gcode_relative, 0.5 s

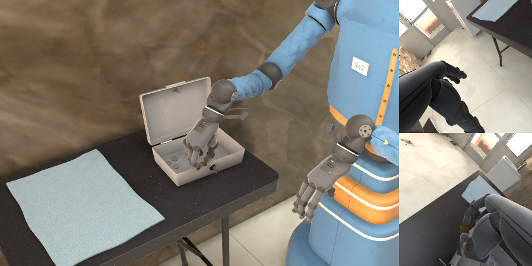R 684 -139 80, 0 0 -100, 99 16 0, 8, tips 17 28 108, 25 61 109, 6 45 65, -13 42 58. L 541 172 87, 0 0 -100, -100 0 0, 96, tips 17 13 122, 29 -106 123, 6 -107 125, -18 -107 121. Camera 1315 779 895, -47 -70 -54, -82 57 -1

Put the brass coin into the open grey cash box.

T1 G91 G1 X-32.8 Y-85.0 Z3.3 A0.1 B0.3 C-8.5 S0.0
T2 G91 G1 X-0.1 Y-0.3 Z0.2
